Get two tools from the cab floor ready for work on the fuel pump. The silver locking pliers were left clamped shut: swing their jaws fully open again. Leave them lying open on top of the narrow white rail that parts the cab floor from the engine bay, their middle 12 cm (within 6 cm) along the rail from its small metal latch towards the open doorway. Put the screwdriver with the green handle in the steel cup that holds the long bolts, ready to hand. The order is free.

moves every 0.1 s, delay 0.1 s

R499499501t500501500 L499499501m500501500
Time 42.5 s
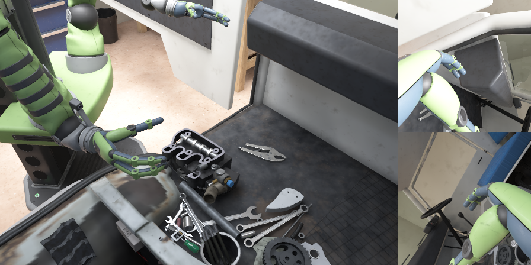C543 R479618371598490514513494401118t515472641i523610644m506610644e381546404 L508611509557496418422464448118t515527641i523390644m506390644e403539580

R509505506498499504500t500506502i500494500m500494500 L502507497504502497500t500495502i500506500m500506500
R526515514495498510500t500511502i500488500m500488500 L506519491510504493500t500489502i500512500m500512500
R541524522493496516500t500511504i500488500m500488500 L510532485515506489500t500489502i500512500m500512500
R548529527492496519500t500512501i500488500m500488500 L512538482518507487500t500491503i500512500m500512500
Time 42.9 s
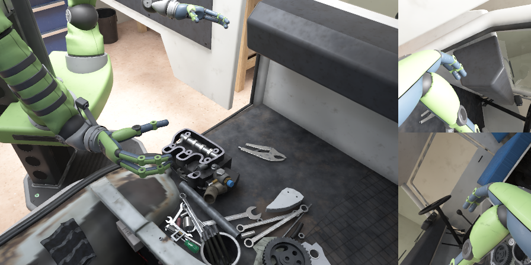C543 R483622374599496515515492402106t515480643i523602644m506602644e382546404 L509614507554500416420471448107t515520643i523398644m506398644e406539577

R547531531492496520500t500510500i500488500m500488500 L512541481518508487500t500491501i500512500m500512500
R545531534492497521500t500506498i500490500m500489500 L512541481519508487500t500491500i500512500m500512500
R543532537492497521500t500505499i500495500m500495500 L511542481519508487500t500495498i500512500m500512500e539522454
R542532538492498521500t500504503i500498500 L511542481519507486500t500498498i500512500m500512500e537525453
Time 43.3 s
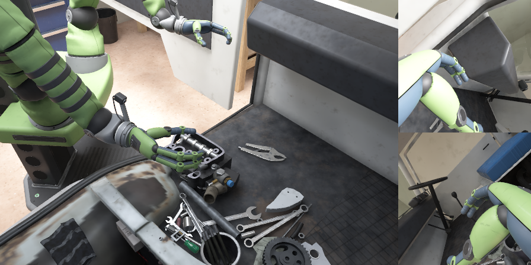C543 R497632383597517519521487403083t515491644i523589644m506589644e390549401 L513627501548509413413492451083t515510645i523411644m506411644e420544564

R541533540492498520500t500511503i499491499m500496499 L511543481518508486500t500499498i500512500m500512500e535528453
R540533541492498520500t500501497i500499500m500499500 L511543480518508487500t500493499i500512500m500512500e534530456
R538534543492498520500t500497497m500499500 L512543481518508487500t500490502i500512500m500512500e531532457
R537534543492498520500 L511543480519507487500t500490502i500512500m500512500
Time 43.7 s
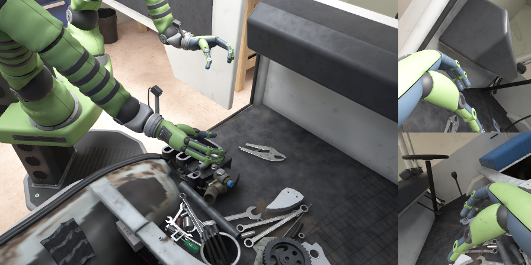C543 R512647397588544518528483405075t515495646i523584644m506586643e400552401 L517644494542524412409518462064t515507644i523428644m506428644e432553549

R536535543492498519500t500500499 L511543480519507486500t500489502i500512500m500512500
R536535544493498519500t500503500 L511543480519507486500t500489501i500511500m500511500
R536536544494497518500 L511542480518508486500t500489501i500506500m500505500
R536536544495497517500t500509503i500493500m500497500 L511542480518508487500t500489501i500503500m500503500e516537462
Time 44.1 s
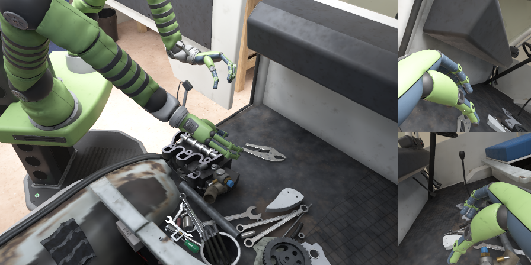C543 R523658410578561515533481407078t515493643i523586644m506586644e415557404 L521658488539536415411537474039t515495646i523441644m506441644e441564535

R536537543496496515500t500501500i501500500m500501500 L511540480519508487500t500488501i500501500m500501500
R536536543496495514500i500501500m500501500 L511539479519507487500t500488500
R536537542498494513500 L511537479519507486500t500489500
R537537541499493512500 L511537479519507486500t500498500i500503499m500502499
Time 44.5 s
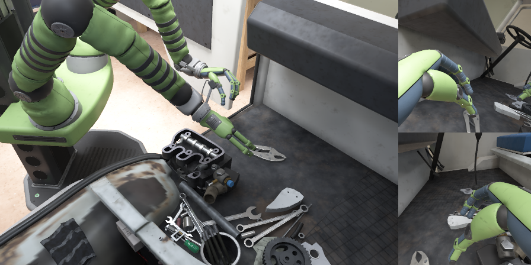C543 R535673426562577515542484411075t515496644i523586644m506586644e432564410 L526674480538550422417555495020t515479647i523444644m506444644e446576523

R537539539500492512500 L511535480519507486500t500489501i498509497m500505498e503536468
R538540538500491512500 L511534480519507487500t500497500i500499500m501500500e501535469
R535540533500491513500e537536519 L511532481519508487500t500492500i499503499m500501500e499534470
R532539528499490515500e533535519 L511530480518508487500t500503499i501495502m500497501
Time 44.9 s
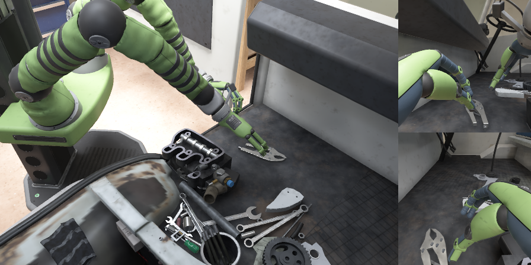C543 R547688440549585520552490415075t515496644i523586644m506587644e445574418 L530687474540560431426566515009t515472647i522448643m506447643e448588513

R522531519499492513500 L511527481518508487500t500502500
R512517511499495509500 L512525480518507486500t500503499
L512522481519507486500
L512520481519507486500
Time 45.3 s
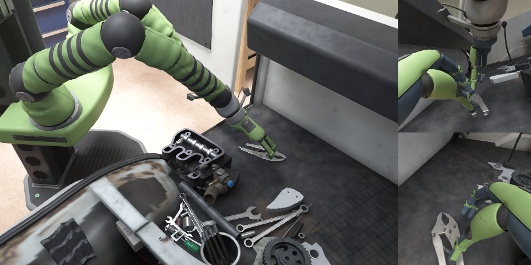C543 R554698446535591522559497420075t515496644i523586644m506587644e454584423 L534697467544568441439571537014t515474647i523445644m506444644e447598504

L510514486515506489500
L505507491509504494500
L502502498
hold
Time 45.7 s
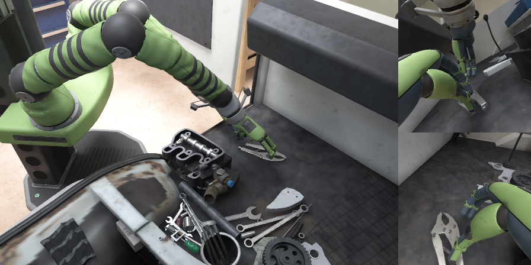C543 R554698446534591522559497420075t515496644i523586644m506587644e454584424 L538702463548572450450569551013t515473646i523445644m506444644e445605499

R500499501
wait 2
R499499501
R498498501 L499498501
L499497502
hold
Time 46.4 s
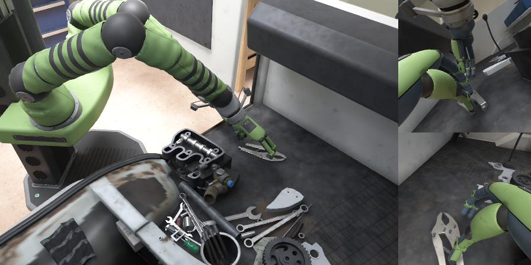C543 R554698446534591522559497420075t515496644i523586644m506587644e454584424 L538702463548572450450569552013t515473646i523445644m506444644e445605499

hold
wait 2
Lt507498500i501492502m500498501
Lt537481495i503472504m500482506
Lt558456479i504432496m500443509
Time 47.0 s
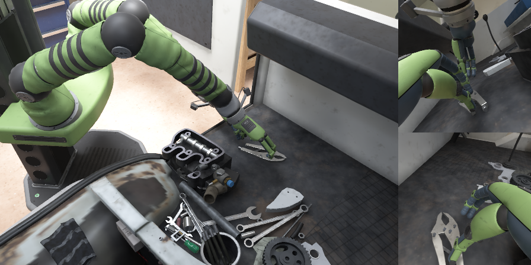C543 R554698446534591522559497420075t515496644i523586644m506587644e454584424 L538702464548572450450569552014t519472646i524441645m506443644e445605499

Lt553434459i504407471m499407492
Lt518428447i501425465m498412476
R498499505500499500500t499492498 Lt499450458i501461475m498441473
Rt499490498 Lt486473478i500481485m499478484
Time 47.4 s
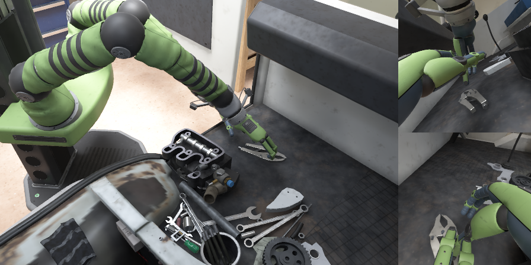C543 R554697445534591522559498420071t515500645i523586644m506587644e454584423 L538702465548572450450570551033t580397599i526351625m505345636e445605499

L499499498501500500500t490492496i500500501m499491493
Rt500496499 L499498499t495507507i495526519m499527516
Lt491526515i489569531m499591518
Lt480544513i492599523m502627476
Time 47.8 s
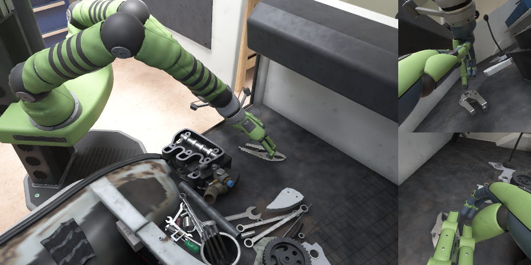C543 R553698446534591522560497420078t514493643i523586644m506587644e454584423 L538702464548572450450570551018t567385591i521356630m504348637e445605499

Rt501500500 Lt464556502i497584510m503598439
Lt463548492i503556495m504544442
Rt501501500 Lt477528492i501519495m501508474
Rt500502500 Lt489512495i500505498m500501495
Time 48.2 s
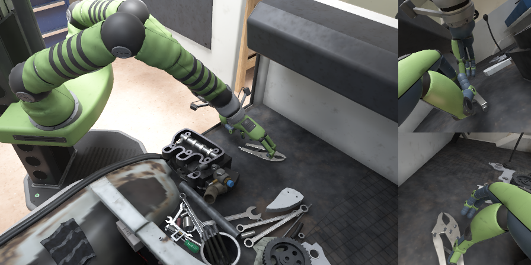C543 R554698446535591522560497420078t515493643i523586644m506587644e454584424 L538702464548572450450569552000t534439597i514450647m506465590e445605499

Lt496505498i500503499m500501497
R499504501t500501500 L502502498
R499512502 L506506495m500501497e503512498
R500519502500501500500 L509511491500501500500m500500497
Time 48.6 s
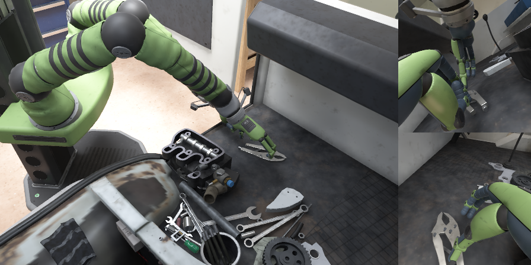C543 R554698446534591522560497420075t515496644i523586644m506587644e454584424 L538702463548572450450569552000t522452592i515458644m506467584e445605499

R500523502 L511513490
R500520502 L509513492
R499517502 L505513495
R499513501 L501512499
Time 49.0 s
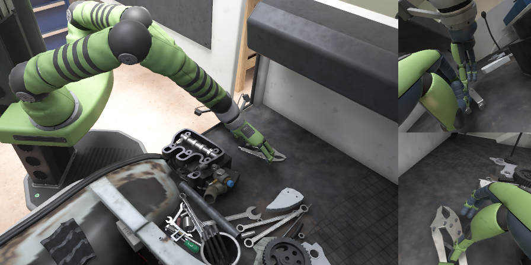C543 R554706447534591522559497419075t515496644i523586644m506587644e457588425 L542707460547572450450569553000t522453592i515459644m506467581e447610498

R499511501 L499511501
R499508501 L499508501
hold
hold
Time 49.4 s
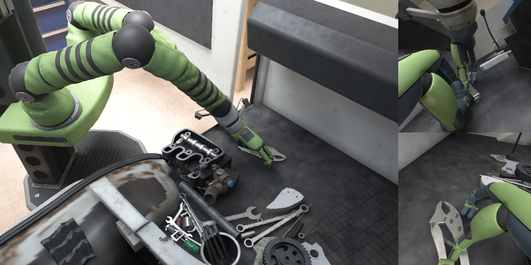C543 R554710447534591522559497419075t515496644i523586644m506587644e459591425 L542711460548572450450569552000t522453592i515459644m506467581e448614499

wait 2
R499499500 L502499500
R499500500 L504499500
R499500499 L505499501
R499500499 L504499504
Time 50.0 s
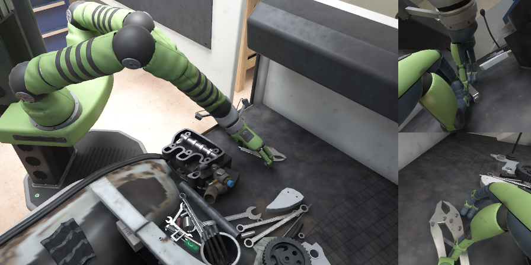C543 R554710447535591522559497419075t515496644i523586644m506587644e459592425 L543711460548572450450569552000t522453592i515459644m506467581e448614499

L503499506
R498499499 L503498508
R498500499t499499500 L504498508
R498500498 L504498509
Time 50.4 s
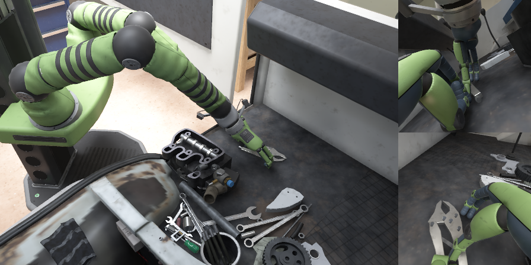C543 R554710447535591522559497419076t516495644i523586644m506587644e459592425 L544711460547572450450569553000t522453592i515459644m506467581e449615500

R498500497t497500500 L504499509e503503502
Rt496501500 L504499510e504505502
R498500496t494502500 L505499510i500500499
R497501496t493503500 L505499510
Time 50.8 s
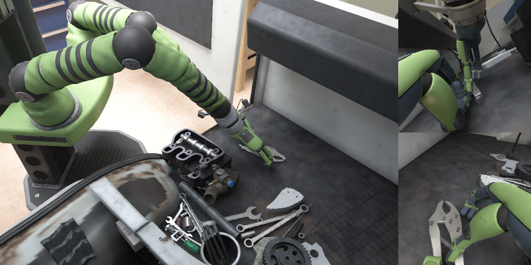C543 R554710447535591522559497419078t519493644i523586644m506587643e459592425 L545711462547572450450569553000t522453592i515458644m506467581e450615500

Rt492503500 L506498511
Rt491504500 L505498512
R497501495t489505500
Rt493503500
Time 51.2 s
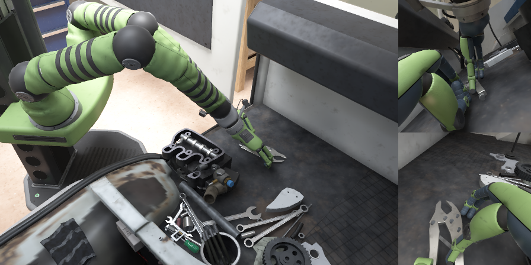C543 R553710446535591522558497419077t516494644i523586644m506586643e459592424 L546711465548572450450569553000t522453592i515459643m506467581e451615501

L501499503i500501500
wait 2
R499499500 L499494502
R500498502 L497488503
R501497501497494503500 L494481506i500501500
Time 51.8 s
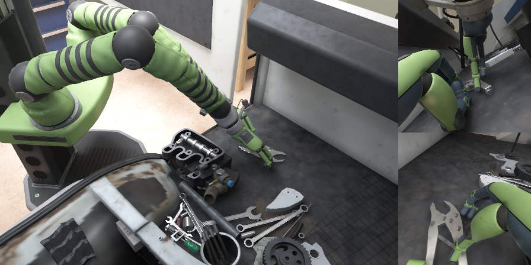C543 R553710446535591522558497419076t514495644i523586644m506587643e459592424 L546710465547572450450569553000t522453592i515459644m506467581e451615502

R502497499495489506500 L489478512499500499500
R503497498494485508500t497501500 L480479520498500497500e492480499
R504498499493483508500t499500500 L471483528497500496500i500499500e493483499
R505498499493483508500t501500500 L468482534496499493500e494485500
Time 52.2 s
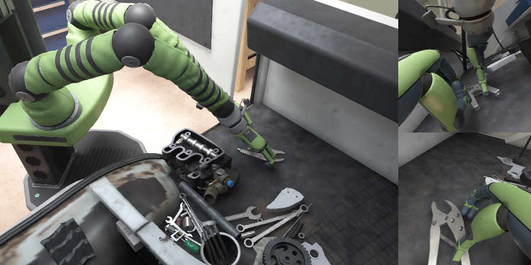C543 R554710446526594521567498426075t510497644i523587644m506587643e459591425 L542704470549571449451570552000t522453591i515459644m506467581e449609502

R505498500492482508500 L471480534495499492500e497487503
R505499501492482508500t502500500 L480484525
R504499501492482508500i501499500 L490491514
R504500502492482507500t501500500
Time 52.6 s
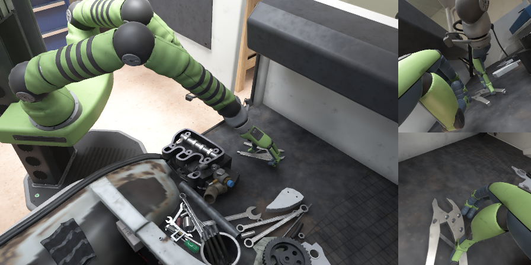C543 R555710445515597517579498439076t513496644i522587644m506587643e459591427 L534698479554565447456576548000t522453591i515459644m506467581e447604502

R504500502492482507500t501499500
R504501503491482506500i501498500
R503501503490482506500
R503501504490481506500
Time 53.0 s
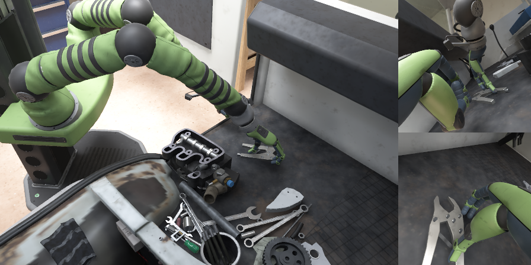C543 R556709445505599509590499456077t515495644i523587643m506587643e460592427 L533698480555565447457576548000t522453591i515459644m506467581e448604502

R502501504491482505500
R501497504494487504500i502498501
R499493503t499502500i502498501
R498487503t498502500
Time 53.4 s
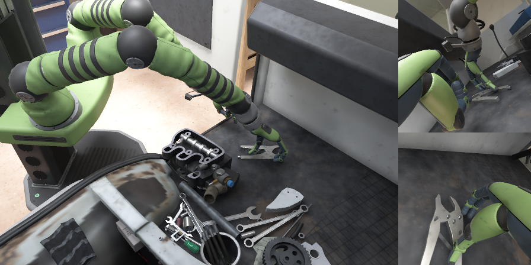C543 R557709445499600498597500475078t516494644i523587644m506587643e461593428 L533698480555565447457576548000t522453591i515459644m506467581e448604502

R498483504i501497500
R498485504500499500500t500499500
R498491502i499500500
Ri499502500
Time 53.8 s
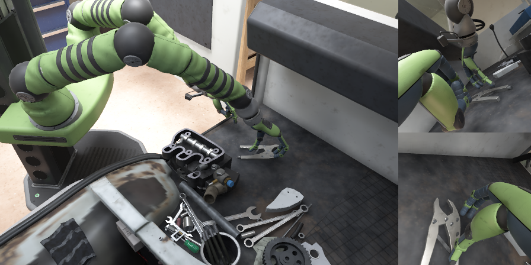C543 R557704446498600497597501477075t514496644i524585644m506587643e459591427 L533698480555565447457576548000t522453591i515459644m506467581e448604502

hold
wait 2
R499499503500508500500t500505501i500494500m500495500
R499499506500515499500t500511502i500488500m500489500
R498499509501521499500t500511502i500488500m500488500
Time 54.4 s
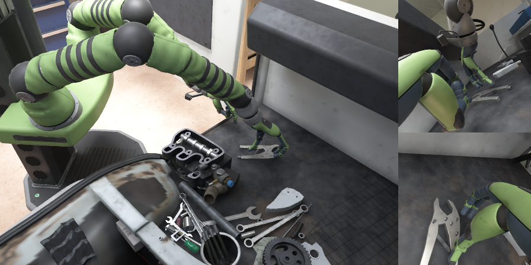C543 R557704446498600497597501475075t515496644i523585644m506586644e459591427 L533698480555565447457576548000t522453591i515459644m506467581e448604502

R497499509501523498500t500511501i500488500m500488500
R497498509501523498500t500511501i500487500m500488500
R497499509500523499500t500511500i500493499m500489500
R498498509500523499500t500504500i500494500m500495500
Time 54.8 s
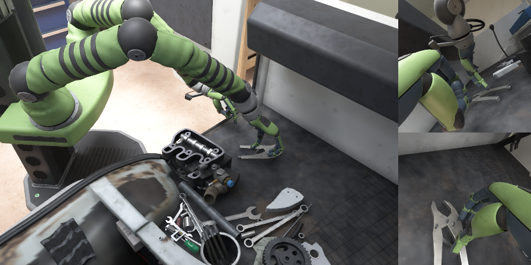C543 R556704449499600499588500452045t515510646i523569644m506571644e461591433 L533698480555565447457576548000t522453591i515459644m506467581e448604502

R498499510501523499500t500504500m500496500
R497499509501523499500t500503501i500497500m500499500
R497499509501523498500t500511501i499493498m500496499
R497499509501523499500t500502500i500498499m500499500
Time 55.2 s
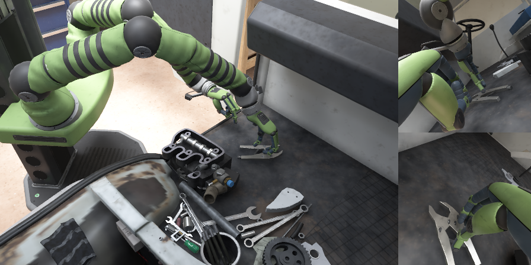C543 R556704452501600501572500430032t515517647i523563644m506564644e462593440 L533698480555565447457576548000t522453591i515459644m506467581e448604502

R497499509501523499500t500507500i499495499m500497499
R498498509501523499500t500496499i500503501m500501500
R497499508500522499500i500503501
R498499507500516499500m500502501
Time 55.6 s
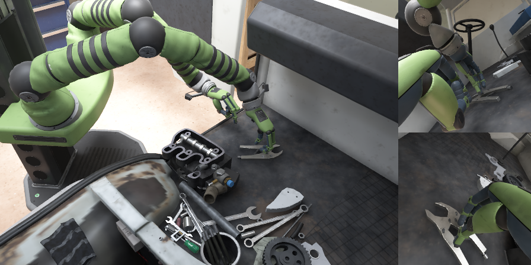C543 R555704454502600502553500415022t515523647i523559643m506561643e464596445 L533698480555565447457576548000t522453591i515459644m506467581e448603502

hold
hold
hold
hold
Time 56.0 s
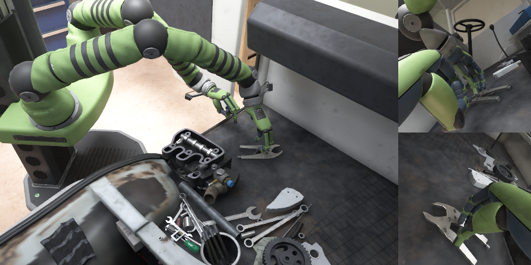C543 R555704456503600501538500407028t515520647i523563644m506563644e465598448 L533698480555565447457576548000t522453591i515459644m506467581e448603502

Rt501522499i499512500m500511500
Rt503530499i499518503m500514502 L499499501500500499500
Rt503530498i498518503m500518504
Rt502518498i500518501m500518503
Ri500519500m500517501
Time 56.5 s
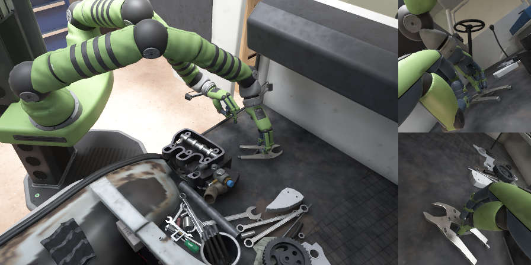C543 R555704456503600501538500407017t517546646i522579646m506577646e465598448 L533698480555564447457577548000t522453591i515459644m506467581e448604502

Ri501519499m500515499
Ri501519498m500514499
Ri501514498m500514498
Rm500513497
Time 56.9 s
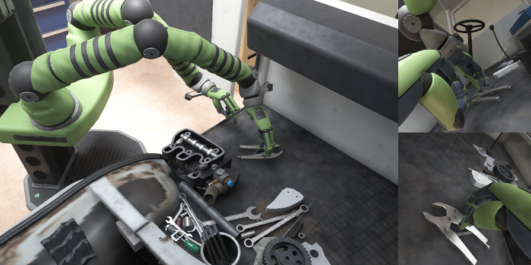C543 R555704456503600501538500407031t518554645i522602646m506597647e465598448 L533698480555564447457577548000t522453591i515459644m506467581e448604502

hold
hold
R500505500
R500511500
